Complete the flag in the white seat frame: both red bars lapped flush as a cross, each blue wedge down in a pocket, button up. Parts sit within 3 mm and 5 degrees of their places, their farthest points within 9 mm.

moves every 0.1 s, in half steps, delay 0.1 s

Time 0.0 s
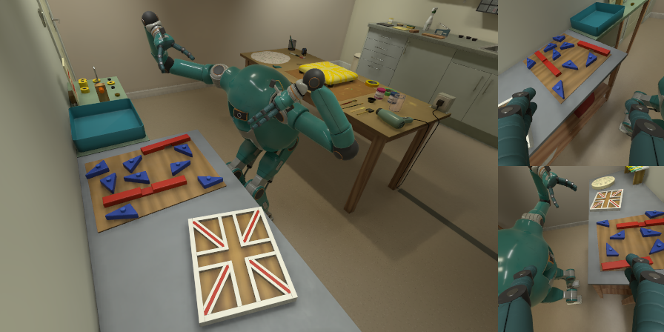C539 R423598546556561444421520442126t500425646i512574647m488574647e389624620 L514616461427567507527520594126t500575645i512426647m488426647e599637449

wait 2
B500502500
B501505500
B502507500
B502509499
B502512499
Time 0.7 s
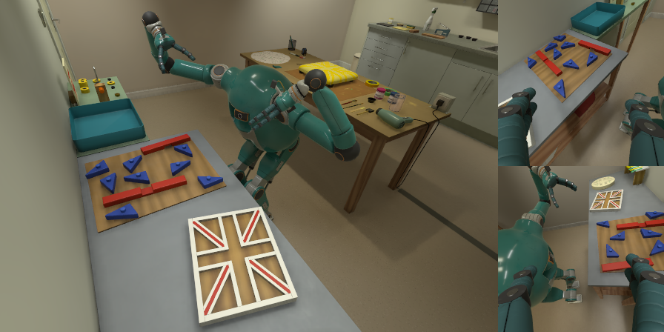C539 R424598543556561444421520442126t500425646i512574647m488574647e390624618 L515616458427567507527520594126t500575645i512426647m488426647e600637447

B503514499
B503516499
B504518499
B504520499
B505522499
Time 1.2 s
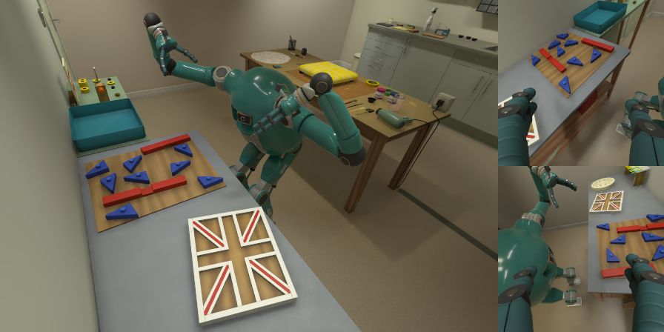C539 R429598536556561444421520443126t500425646i512574647m488574647e395624610 L519616450427567507527520594126t500575645i512426647m488426647e604637438

B505523499
B505525499
B505527499
B506529499
B507531498
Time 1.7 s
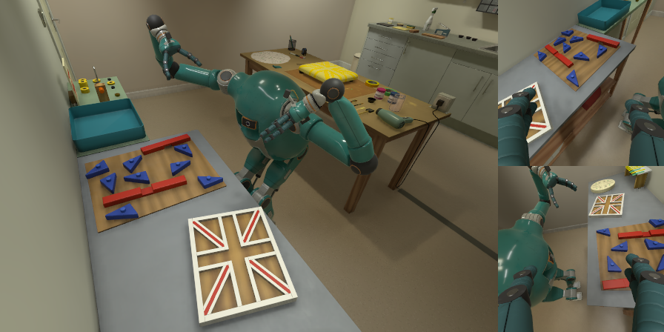C539 R435598523556561444420520443126t500425646i512574647m488574647e402624598 L525616438427567508528520594126t500575645i512426647m488426647e610637425

B507532498
B507533498
B507535498
B507536498
B508537499
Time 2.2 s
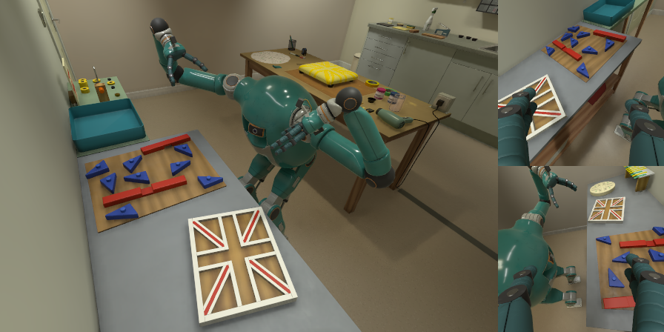C539 R444598507555561444420520444126t500425646i512574647m488574647e411624582 L533616421427567508528520594126t500575645i512426647m488426647e618637408

B508537499
B508538498
B508539497
B508540498
B508540498
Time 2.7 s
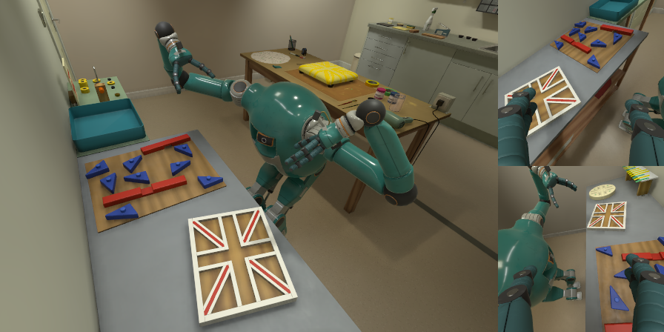C539 R454598489555561443420520444126t500425646i512574647m488574647e421624564 L542616402427567509529520594126t500575645i512426647m488426647e627637388

B509540498
B509540498
B508541498
B508541498
B508540498
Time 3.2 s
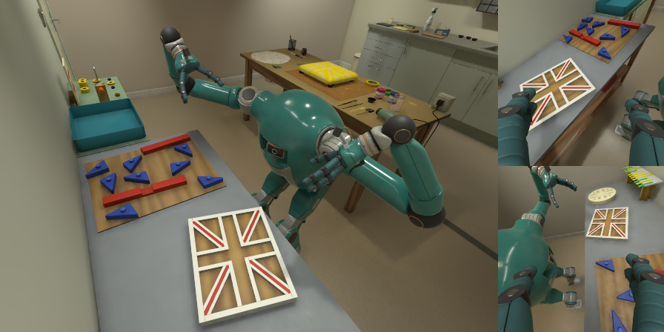C539 R464598469555561443419520445126t500425646i512574647m488574647e432624545 L552616382427567509530520593126t500575645i512426647m488426647e636637367

B508539498
B508538498
B508538498
B508538498
B508537498
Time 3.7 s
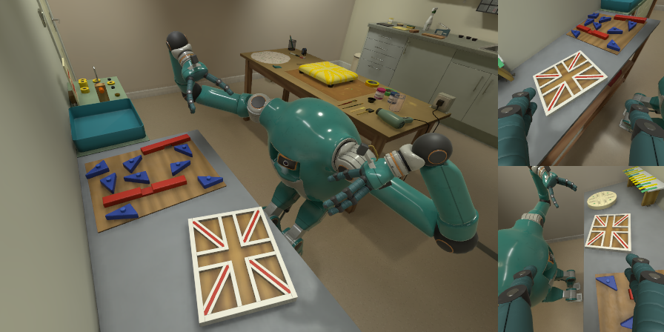C539 R473598451554561442419520445126t500425646i512574647m488574647e442624526 L561616363427567510531520593126t500575645i512426647m488426647e645637348

B508536498
B507534498
B507533499
B507532499
B506531498
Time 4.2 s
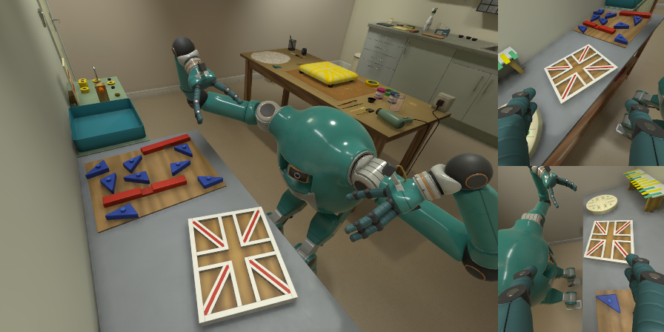C539 R481598434554561442418520446126t500425646i512574647m488574647e450624510 L568616345427567510531520593126t500575645i512426647m488426647e653637330

B506529498
B506527499
B505525499
B505523499
B504522499
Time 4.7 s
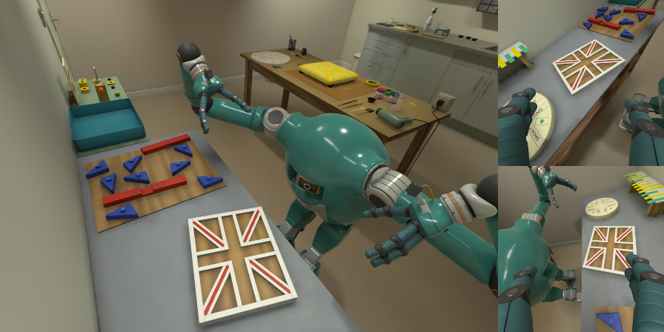C539 R488598421553561442418520446126t500425646i512574647m488574647e457624497 L574616332427567511532520593126t500575645i512426647m488426647e658637316

B504520499
B504518499
B503515499
B503513499
B502511499
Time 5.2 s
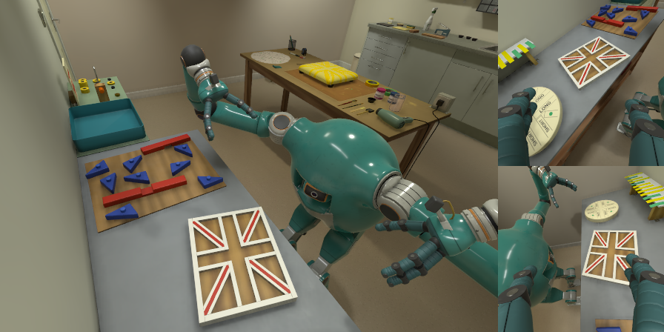C539 R492598413553561442418520447126t500425646i512574647m488574647e461624489 L578616324427567511532520593126t500575645i512426647m488426647e662637308

B502509500
B501507500
B501505500
hold
hold
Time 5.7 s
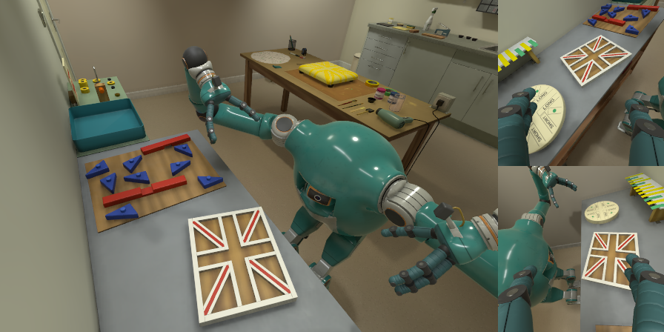C539 R493598410553561442418520447126t500425646i512574647m488574647e463624486 L579616321427567511532520593126t500575645i512426647m488426647e663637304

hold
hold
hold
hold
R500502498502502500500
R494506493504506501500
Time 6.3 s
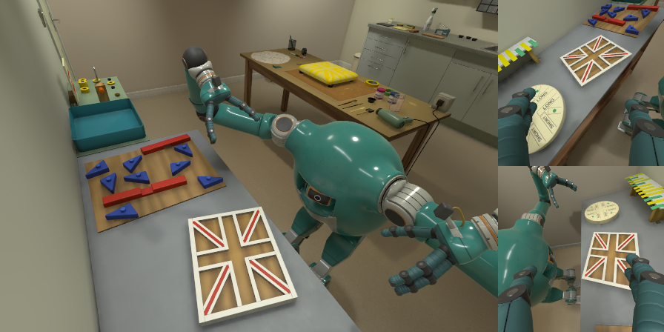C539 R493598410553561442418521447126t500425646i512574647m488574647e463624486 L579616321427567511532520593126t500575645i512426647m488426647e663637304

R488512485511514501500
R482522478516524500500
R472530472523536500500
R461538471527544501500
R449544472528552503500e510466514
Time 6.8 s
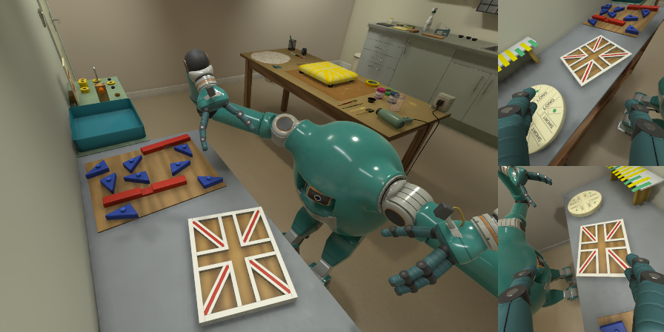C539 R486605404537572441407527475126t500425646i512574647m488574647e464619487 L579616321427567511532520593126t500575645i512426647m488426647e663637304

R440548476528560505500e513460517
R432548486526564506500e514466521
R422548495522568507500e517466525
R419548506518568508500e519466524
R418542517515568509500e516474523
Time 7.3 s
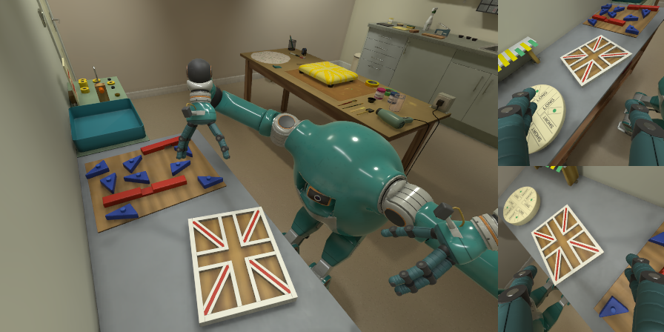C539 R466619401499586449410521538126t500425646i512574647m488574647e468609493 L579616321427567511532520593126t500575645i512426647m488426647e663638304

R420538525511564510500e516478523
R425534530507560511500e519478524
R432528534505554511500e516484523
R442520533502544510500e514490521
R454516530500536508500e513490517
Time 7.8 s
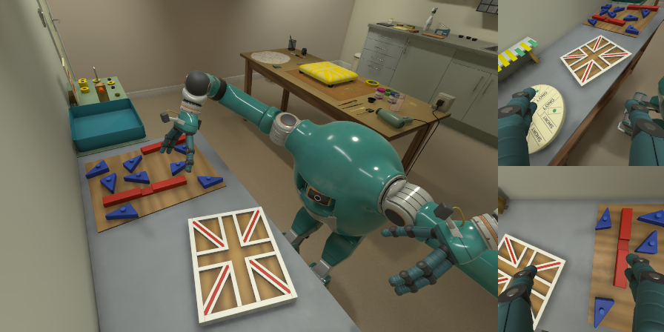C539 R446627409467587464440510580126t500425646i512574647m488574647e472605499 L579616321427567511532520593126t500575645i512426647m488426647e663637304

R469512523500526506500e510494514
R481508515499516504500
R491504506500508502500
hold
hold
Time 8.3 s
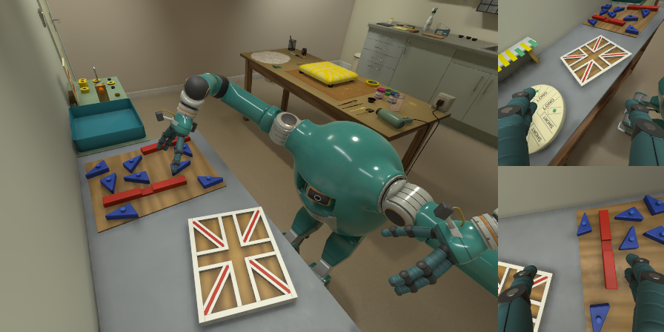C539 R441629413460586469452509587126t500425646i512574647m488574647e473604501 L579616321427567511532520593126t500575645i512426647m488426647e663637304

R500500500t500501500i500499500m500499500
R499502502t500509500i500491500m500491500
R495506503t500512500i500488500m500488500
R489514505t500511500i500489500m500489500
R480522509501500498500t500508499i500490499m500490499
R466536519508500490500t500507500i500489500m500489500
